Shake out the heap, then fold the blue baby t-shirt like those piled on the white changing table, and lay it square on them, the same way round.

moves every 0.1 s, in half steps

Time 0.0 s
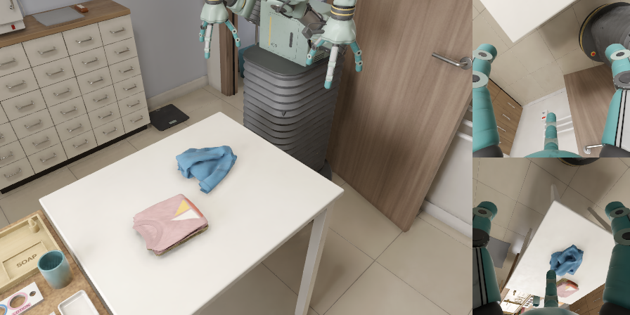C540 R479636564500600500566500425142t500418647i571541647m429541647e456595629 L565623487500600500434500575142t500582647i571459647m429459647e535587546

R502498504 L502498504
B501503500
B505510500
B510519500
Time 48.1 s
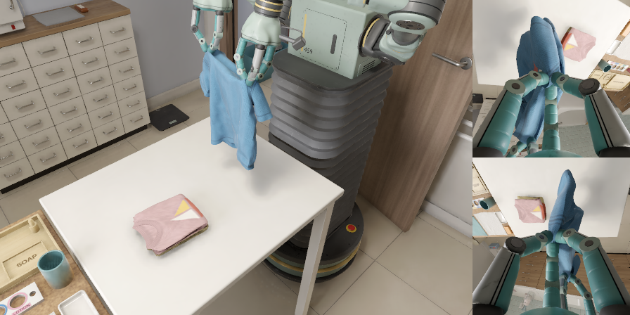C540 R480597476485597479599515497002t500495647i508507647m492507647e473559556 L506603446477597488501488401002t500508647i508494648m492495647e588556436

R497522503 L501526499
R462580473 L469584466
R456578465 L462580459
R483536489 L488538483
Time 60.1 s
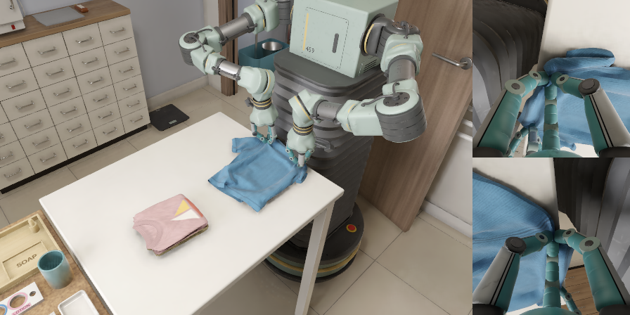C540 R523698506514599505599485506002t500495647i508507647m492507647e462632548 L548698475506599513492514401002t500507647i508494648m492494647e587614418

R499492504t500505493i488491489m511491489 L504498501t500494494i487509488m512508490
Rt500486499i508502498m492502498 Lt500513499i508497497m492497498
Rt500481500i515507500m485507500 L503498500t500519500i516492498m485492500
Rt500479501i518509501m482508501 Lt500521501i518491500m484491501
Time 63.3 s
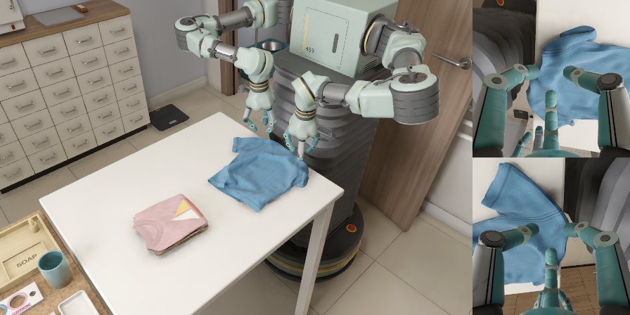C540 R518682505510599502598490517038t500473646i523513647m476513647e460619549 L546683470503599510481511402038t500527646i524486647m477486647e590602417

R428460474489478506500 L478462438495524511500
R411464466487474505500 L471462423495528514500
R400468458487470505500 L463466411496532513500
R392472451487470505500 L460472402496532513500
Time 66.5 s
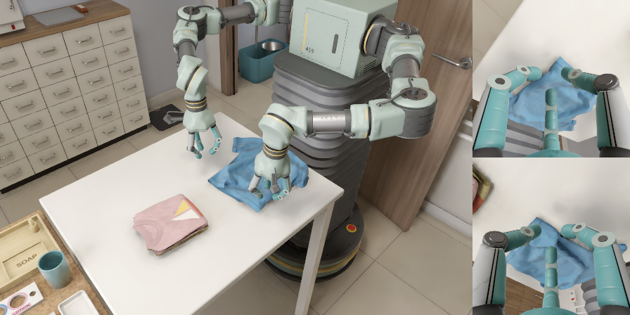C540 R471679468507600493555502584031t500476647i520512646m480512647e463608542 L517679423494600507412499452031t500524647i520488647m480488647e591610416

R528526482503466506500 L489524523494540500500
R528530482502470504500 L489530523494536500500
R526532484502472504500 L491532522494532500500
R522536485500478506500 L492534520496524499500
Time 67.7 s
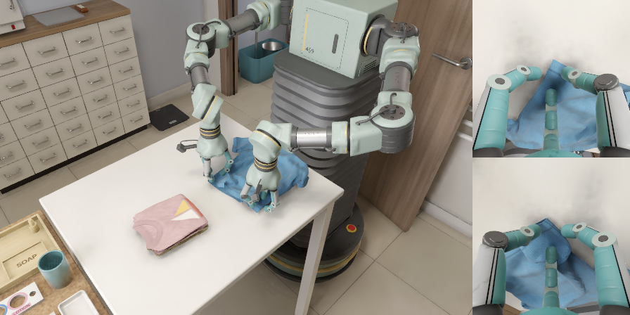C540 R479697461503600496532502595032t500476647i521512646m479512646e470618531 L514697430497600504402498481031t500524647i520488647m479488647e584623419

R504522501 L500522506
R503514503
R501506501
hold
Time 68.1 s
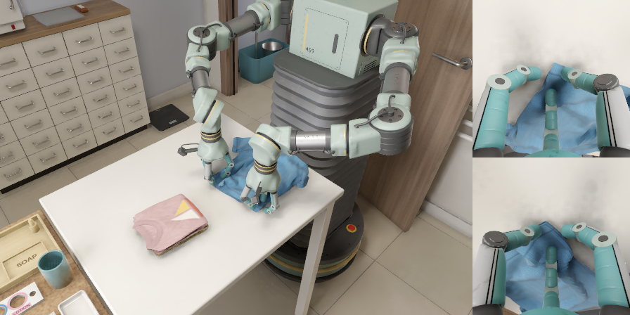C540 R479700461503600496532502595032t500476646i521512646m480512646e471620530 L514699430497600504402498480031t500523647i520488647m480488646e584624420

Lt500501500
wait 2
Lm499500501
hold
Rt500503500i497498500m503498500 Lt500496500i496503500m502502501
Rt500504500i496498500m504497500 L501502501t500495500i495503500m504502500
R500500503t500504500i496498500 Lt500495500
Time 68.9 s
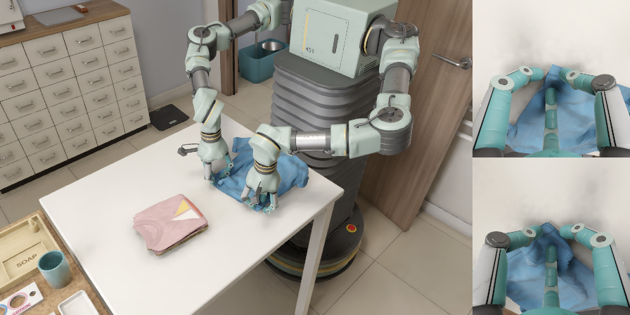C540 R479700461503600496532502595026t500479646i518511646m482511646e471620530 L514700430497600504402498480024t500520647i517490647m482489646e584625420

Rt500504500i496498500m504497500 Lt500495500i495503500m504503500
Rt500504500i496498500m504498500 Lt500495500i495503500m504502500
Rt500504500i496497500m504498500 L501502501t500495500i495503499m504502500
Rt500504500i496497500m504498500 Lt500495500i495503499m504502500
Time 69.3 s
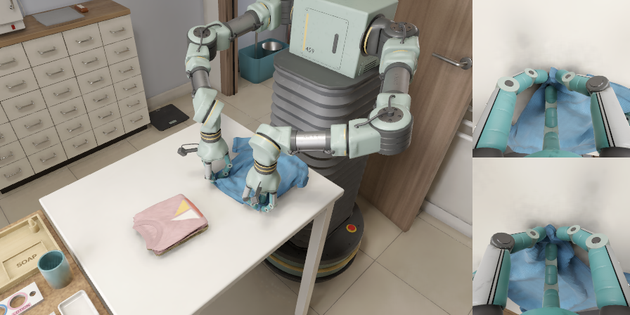C540 R479700461504600496532502595016t500484646i514508647m486508646e471620530 L514699430497600504402497480014t500514647i512493647m486491646e584625420

Rt500504500i496497500m504498500 Lt500495500i495503500m504502500
Rt500504500i496498500m504498500 Lt500495500m504502500
Rt500504500i495498500m504498500 Lt500495500i496502500m504503500
Rt500504500i495497500m504497500 Lt500495500i495503499m504503500
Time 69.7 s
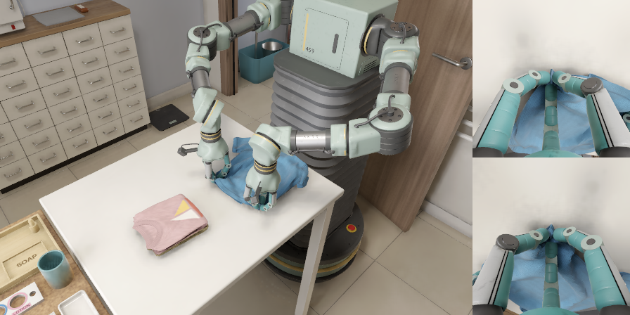C540 R479700461504600496532503595007t500488646i510506647m489506647e471620530 L514699430496600504402497480006t500510647i508495648m489493647e584625420

Rt500504500i495497500m505497500 Lt500494499i494504499m504503500
Rt500505500i494497499 Lt500499499i494504499m505503500
Rt500506500i493496499m501499499 Li498502499m503502500
Rt500505499i493496498 Lt500487494i485509490m513508492
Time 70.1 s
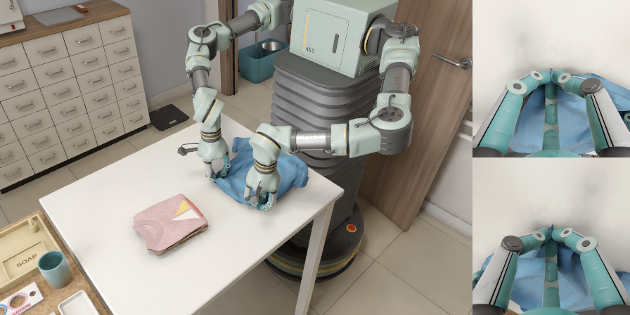C540 R479699461504600496532503595004t500490648i508505649m490506648e471620530 L514699431496600504402497480004t500510648i508495649m490494648e584624420

Rt500507497i491494495m509495496 Lt500477487i474515479m524514482
Rt500517490i479487484m522488487 Lt500471481i467519470m531518473
Rt500525483i469481473m531482476 Li467520470
Rt500527481i466480469m533481472 Lt500473482m530518474
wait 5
R500496506 L503496500
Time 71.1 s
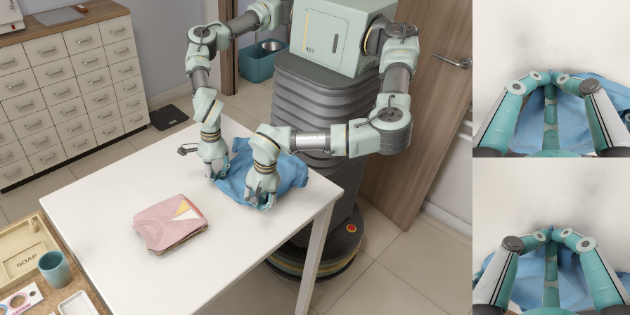C540 R479699461503600496532503595002t500491647i507505648m492505647e471620530 L514699430496600504402497480002t500508647i507494648m492494647e584625420

R499490507499502501500 L503490500499500501500
R497482509 L504482498
R496474510497502503500 L501474499497500503500
R498466511497502503500 L501466499497500503500
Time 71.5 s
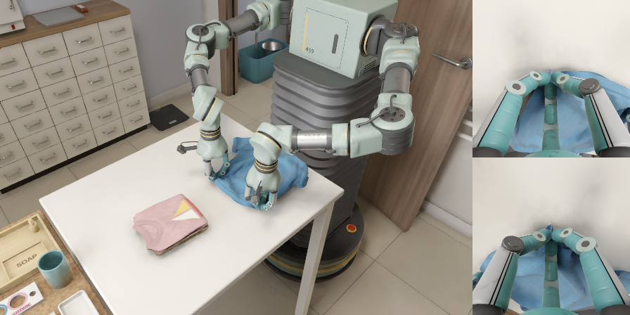C540 R479698461503600496533503594002t500491647i507505648m492505647e470619532 L514698430496600504402497480002t500508647i507494648m492494647e585623419

R495460514496502504500 L500462500496500504500
R495456517496502504500 L500458500494500503500e500472497
R495452517496504504500 L497452500493500504500
R495448517495504506500 L496448502493500504500
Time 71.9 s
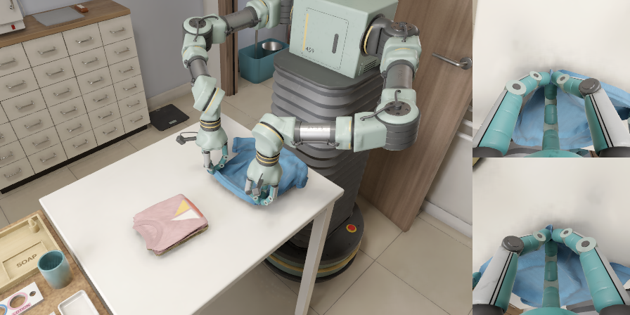C540 R478691463500600493534506594002t500491647i507505648m492505647e467614535 L514691429493600501402494481002t500508647i507494648m492494647e586619418

R495448520495504506500 L496446502493502507500
R496446519493502507500 L497448503493502507500
R498448520493502507500 L497448503493504507500
R499452518493504507500 L496452504493504507500
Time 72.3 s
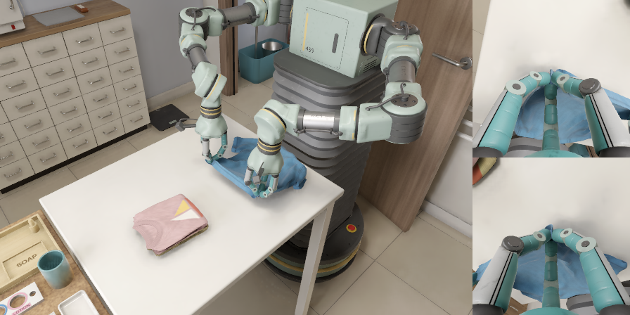C540 R477683466496599490535511593002t500491647i507505648m492505647e464608539 L513683429489599497402489482002t500508647i507494648m492494647e588614417

R499456518493504507500 L495454506493504507500
R499462516495502506500 L493460504493504507500
R500468514495502506500 L495466506
R500472511 L496472504494502503500
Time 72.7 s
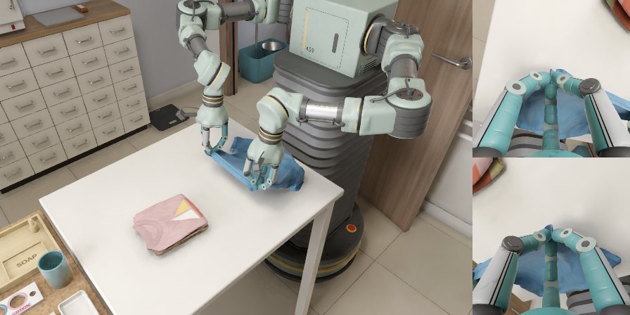C540 R477677468492599487536515592002t500491647i507505648m492505647e463603542 L512677429485599495402485484002t500508647i507494648m492494647e589611417

R499476510496502504500 L499476504494502503500
L499484504
R500490506
hold
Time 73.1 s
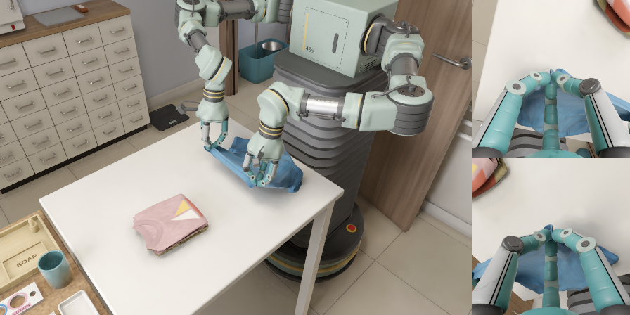C540 R477674469490598485537518591002t500491647i507505648m492505647e462601544 L511674430484598492403483486002t500508647i507494648m492494647e589609417

hold
hold
R496498504 L496498504
R489498506 L490498507
R482500508500498500500 L485498508
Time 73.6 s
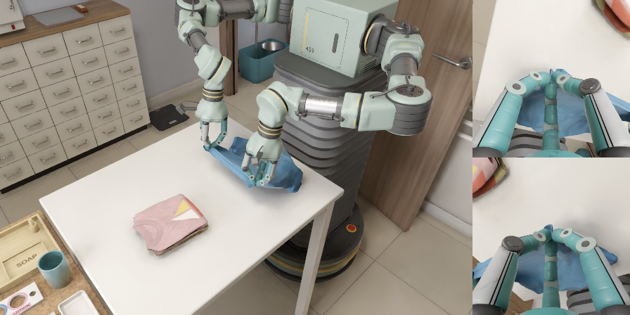C540 R476674469490598485537518591002t500491647i507505648m492505647e462601544 L510674430484598492403483486002t500508647i507494648m492494647e588609417

R479500508 L482500510
R476502508 L479500511
R476502508 L479502511501498501500
R473504508 L476504511
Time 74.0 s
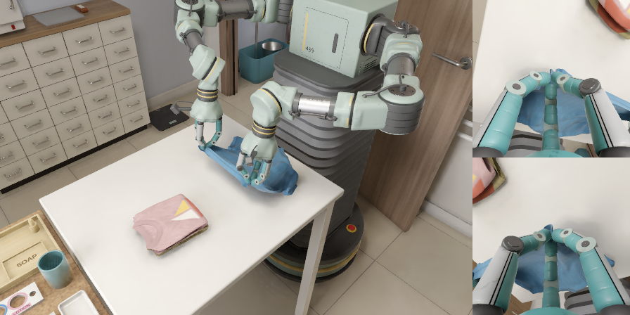C540 R472674470490598485536517592002t500491647i507505648m492505647e461602546 L506675431484598493403483485002t500508647i507494648m492494647e585609418

R471506508 L473506511
R468508508 L472508509
R466510507500498500500 L469510510
R466514507 L468512508500498500500
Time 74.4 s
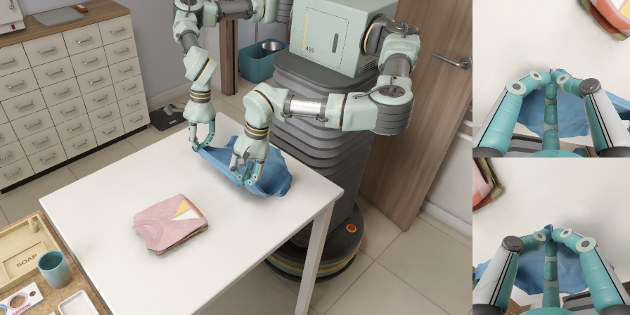C540 R466676471490598485535517592002t500491647i507505648m492505647e460603548 L502676433484598493403483485002t500508647i507494648m492494647e580611420

R466516507 L469516507
R469522507500498500500 L468520505
R468526505501498499500 L469526504501498499500
R469532504 L469532504
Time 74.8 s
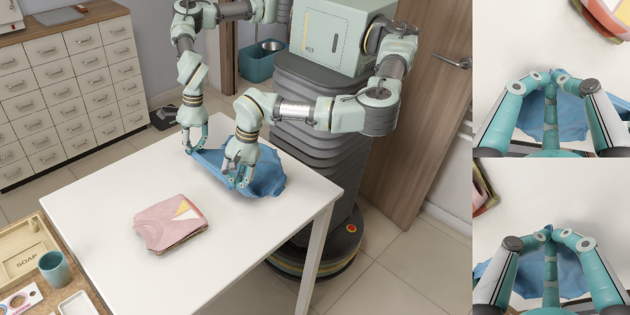C540 R462679472491598485535517592002t500491647i507505648m492504647e459605549 L497680434484598493403483484002t500508647i507494648m492494647e575613422

R470536502503498497500 L470536502503498497500
R475540501504498496500 L473540499504498496500
R479540499504498496500 L477540498504498496500
R483538498504498496500 L480538495504498496500
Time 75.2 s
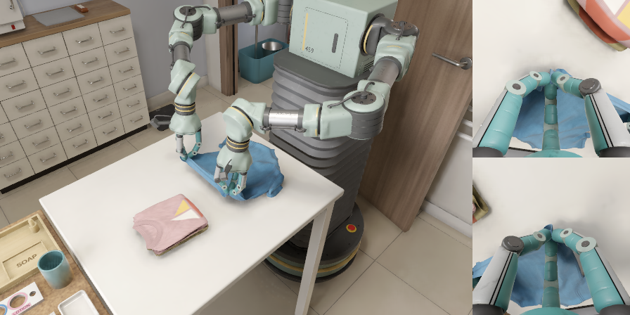C540 R456687472494599488534514593002t500491647i507505648m492504647e459610548 L491687433487599495403486482002t500508647i507494648m492494647e569618426

R487534496504498496500 L484534496504498496500
R490532496504496496500 L489532495504498496500
R491530497504496496500 L491528495504498496500
R493526496506498497500 L494528495504498496500
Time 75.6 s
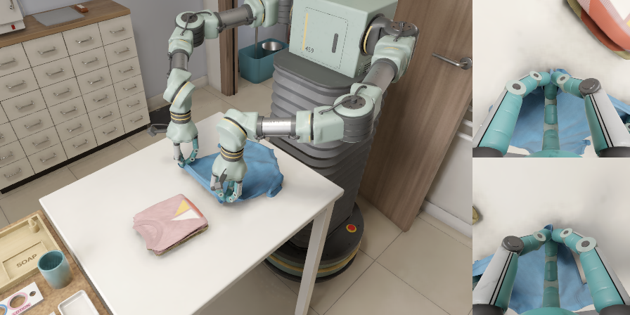C540 R454693471497599490533511594002t500491647i507505648m492504647e461614546 L489693432490599498402490481002t500508647i507494648m492494647e565622429

R494524497 L494524495
R497520497 L494520497
R497518500500498500500 L497518497501500499500
R500516500 L499514499
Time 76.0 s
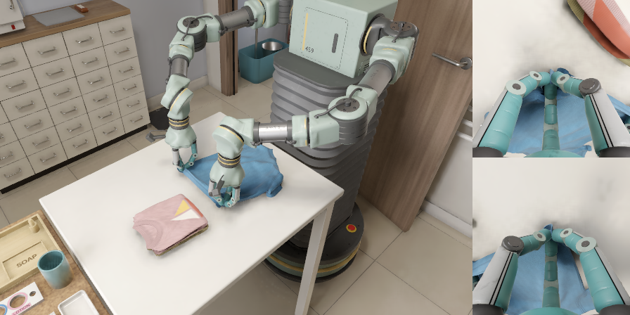C540 R453696471498600492532509594002t500491647i507505648m492504647e462617543 L488697432491600499402491480002t500508647i507494648m492494647e563625431

R501514501 L499514499
R501508501500500500500
hold
hold
hold
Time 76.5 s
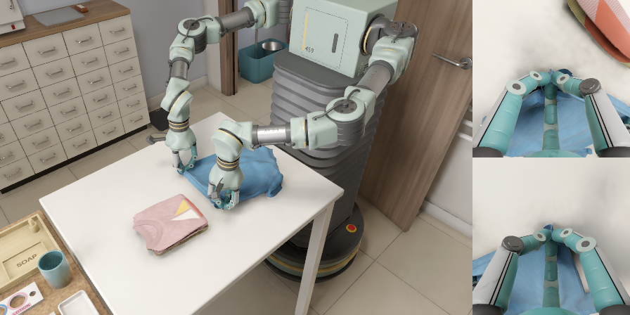C540 R453699470498600492532509594002t500491647i507505648m492504647e462618543 L487699431491600499402492480002t500508647i507494648m492494647e562626432

R500494503t500523484i470482474m529484476 L504494501t500476485i471518475m526516478
R500490503t500508492i486491487m514492489 L504490501t500492493i487509488m512508490
Rt500490498i507503497m494504498 Lt500510498i507497497m494497498
Rt500485500i514508499m487509500 Lt500516500i515493499m487493500
Rt500483501i516510500m485511501 Lt500517501i517491500m485492502
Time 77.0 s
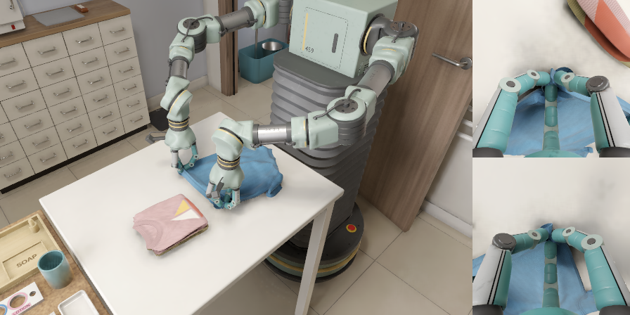C540 R453698471498600491532509594013t500483645i512506645m488507645e462618543 L488698431492600499402492480013t500516645i511493645m488493645e563626431

Rt500490501i512507501m489507502 L501496501t500510501i512494501m489494502
Rt500497501i504503501m496502501 Lt500503500i504498501m496498501
Rt500501500
Lt500499500
hold
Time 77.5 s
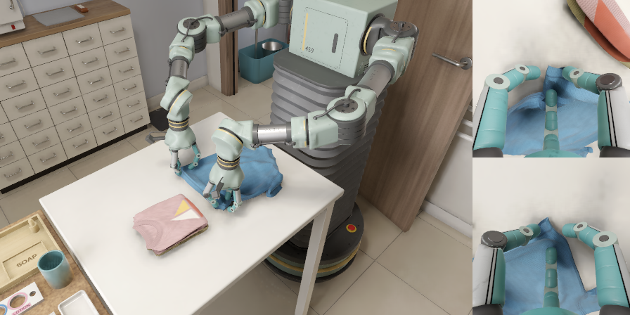C540 R453698471498600492532509594035t500475646i522513647m478513647e462618543 L488698431492600499402492480034t500525646i522488647m478487647e563626431

hold
R502484504 L504486501
R503472506500502500500 L504472501
R502458507 L506458500500498500500e501474496
R502454510500504500500 L507452501e498472496
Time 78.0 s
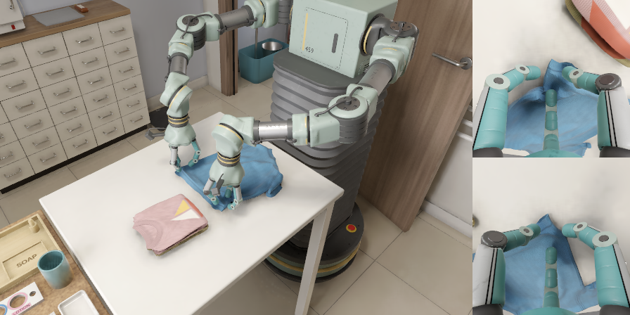C540 R453694471498600492533509594034t500475646i522513647m478513647e462616544 L488694431491600499402491480034t500525646i522488647m478487647e563624430

R500450511500504500500 L511452502500496500500e504468493
R499450513500506500500 L516452501500494500500
R499456513499506499500 L523454499501492501500
R499464513499506499500 L531456499503488500500
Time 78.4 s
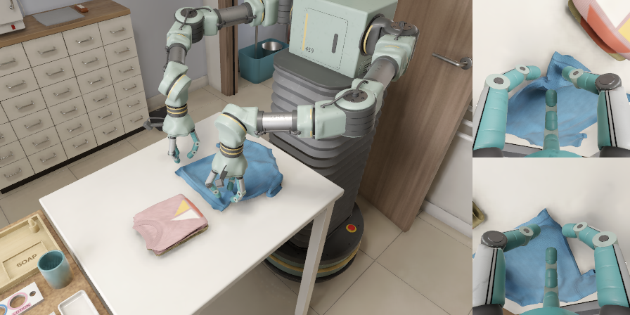C540 R453686473498600491536509593034t500475646i522513647m478513647e460611546 L490687431491600499403491477034t500525646i522488647m478487647e565618428

R495470514499506499500 L547460500503484500500
R493474516497508497500 L564462502504478498500
R491476519496510499500 L582464503506474500500
R492478520494510497500 L596466505508470500500
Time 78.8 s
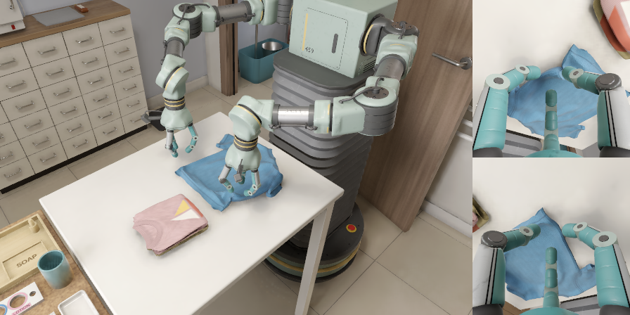C540 R451682475498599489540510591034t500475646i522513647m478513647e459609550 L501681431491600501407492465034t500525646i522488647m478487647e574613423

R491480522493510499500 L602472508510466498500
R491482522491510497500 L602480514510466498500
R489484523491512497500 L594488520510468498500
R488484522493512496500 L586494523510470498500
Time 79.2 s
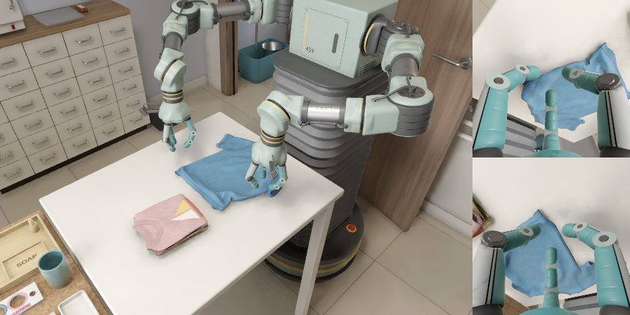C540 R450680478499599486545513588034t500475646i522513647m478513647e456608556 L515678432491600504414494449034t500525646i522488647m478487647e589610417

R488486522493512496500 L577498526510474498500
R489488520493510496500 L569500526507476498500
R492490520494510497500 L563502526507478498500
R492492517494510497500 L556504525507480498500
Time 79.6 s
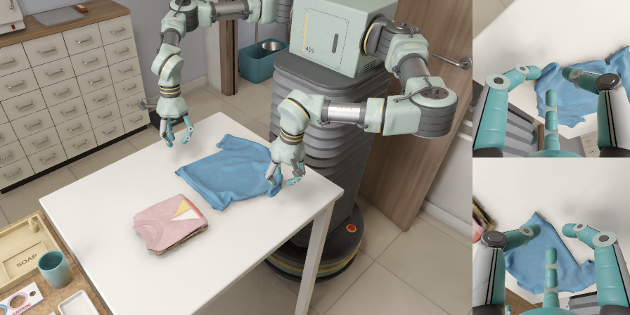C540 R448678481500598481551516584034t500475646i522513647m478513647e455608561 L528678436491599507423498436034t500525646i522488647m478487647e600609414

R493492516496510496500 L549506524507484498500
R493494513496508496500 L543506524506486500500
R496494513496506496500 L537506521504488498500
R498496511496506499500 L532504519504488498500
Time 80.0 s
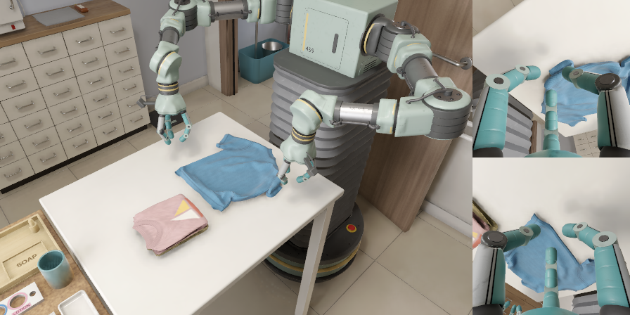C540 R447678483501598479555517581034t500475646i522513647m478513647e454608565 L535680439491599510429500429034t500525646i522488647m478487647e607610414

L522502515
Le501494501
R500498503 L504500504
L501498501
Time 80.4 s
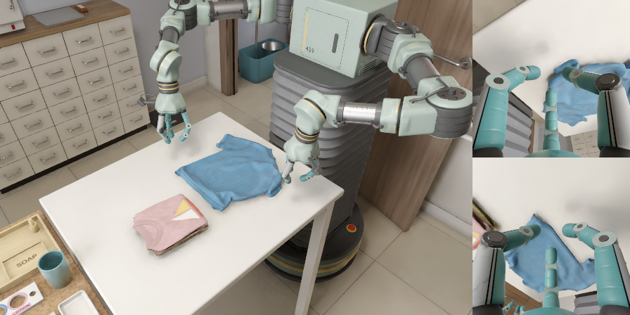C540 R446677484500598478557518580034t500475646i522513647m478513647e453608566 L537680440491599510431501428034t500525646i522488647m478487647e609609414

hold
hold
L500498503502506504500t500509500i507496500m493496500
L500498506502512507500t500517500i514491500m485492500
L499498507503518511500t500517500i515491500m485491500
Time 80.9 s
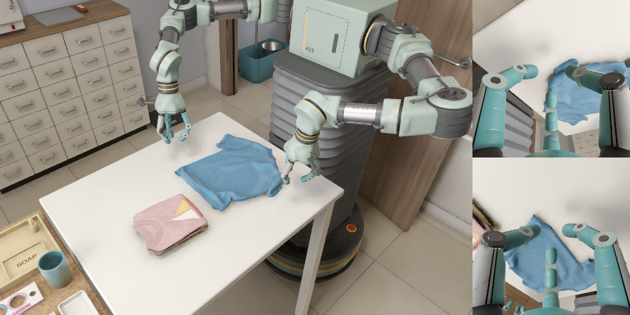C540 R446678484500598478557518580034t500475646i522513647m478513647e453609566 L537680440490599511430501429042t500530646i525486647m475486647e610609413

L499498507503522514500
L496500507503524514500
L496500507505526515500
L496502510505526515500
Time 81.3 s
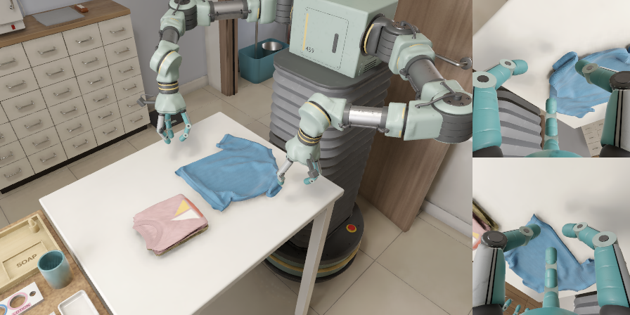C540 R446678484500598478557518581034t500475646i522513647m478513647e453608566 L536680442484598515421497439071t500544646i538478647m462478647e613612413

L495502511505528518500
L492506514505530518500
L492506514505532518500
L491510516505532518500
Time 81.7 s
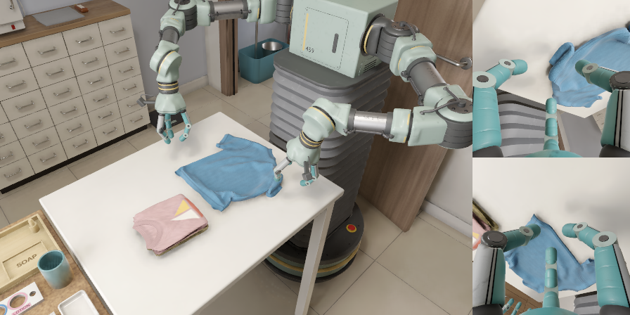C540 R446678484500598478557518580034t500475646i522513647m478513647e453608566 L535681444478595522412490453071t500544646i538478647m462478647e616616414

L489512517505532518500
L487514520505530518500
L484514520505526515500
L482516522505522513500
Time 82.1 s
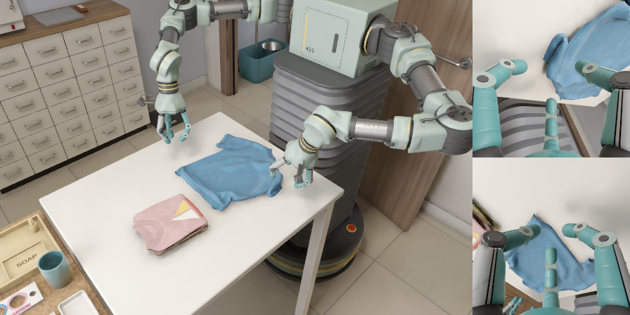C540 R446678484500598478557518581034t500475646i522513647m478513647e453609566 L533684447473592529407482469071t500544646i538478647m462478647e617621414

L482518522503516511500
L484518523502512507500
L484520523
L482522522
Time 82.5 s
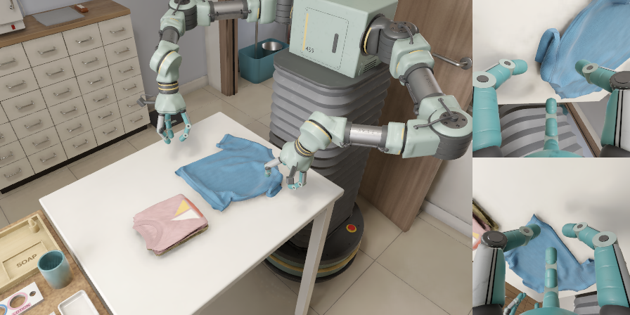C540 R446678484500598478557518581034t500475646i522513647m478513647e453609566 L530687450471590533405478476071t500544646i538478647m462478647e615624414

L484526520
L484526520
L487522520
L485516522
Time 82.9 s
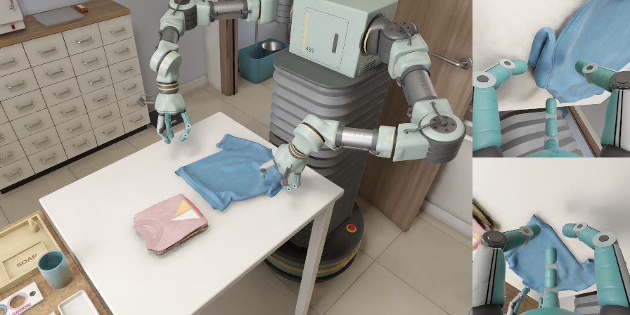C540 R446678484500598478557518581034t500475646i522513647m478513647e453608566 L527692453471590533405478477071t500544646i538478647m462478647e611628415

L487510520
L486506517
L488504516
L491506513
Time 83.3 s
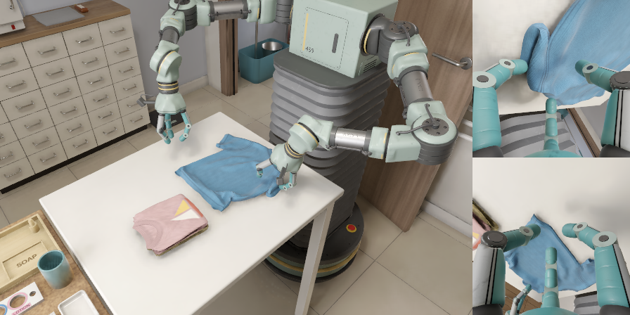C540 R446678484500598478557518581034t500475646i522513647m478513647e453608566 L525694456471590533405478477071t500544646i538478647m462478647e608629416

L495508509
L497508506
hold
hold
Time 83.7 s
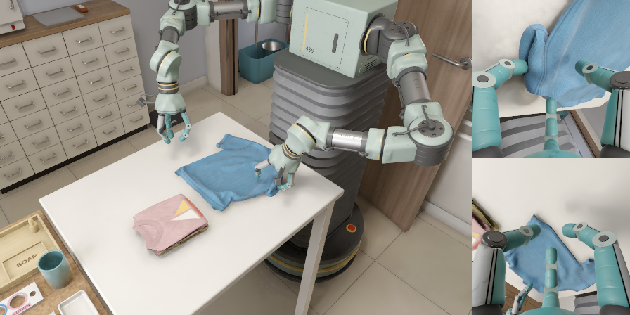C540 R446678484500598478557518581034t500475646i522513647m478513647e453608566 L524695457471590533405478476071t500544646i537478647m462478647e607630416

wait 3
L500500503i501499500
hold
L500502503i502499500
hold
hold
L504500498
L506500497i503499501
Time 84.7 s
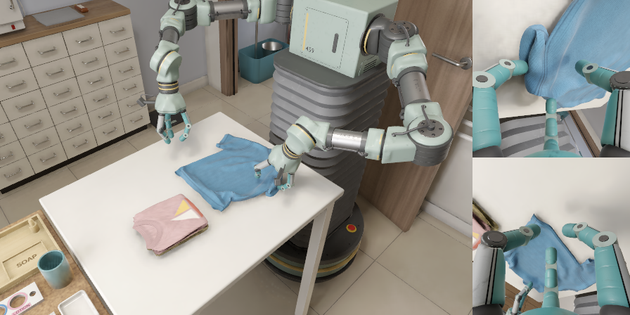C540 R446678484500598478557518581034t500475646i522513647m478513647e453609566 L524695457472590532405478477070t500544646i537479646m462478647e606630416

L507500493501500501500
L510500490
L512500487i505498501
L515500484
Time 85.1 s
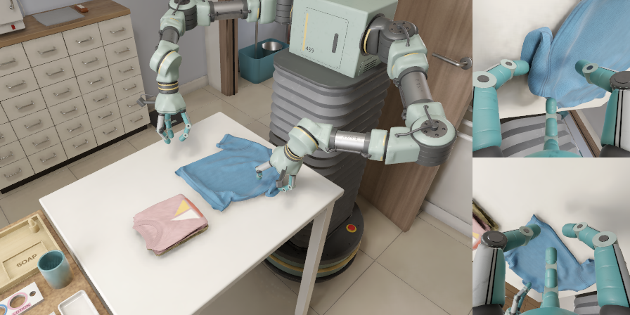C540 R446678484500598478557518580034t500475646i522513647m478513647e453609566 L525695455471590533405478476070t500544646i536479646m462478647e608630416

L515500481
L516500480i506497501
L518500478
L519500477i506496501
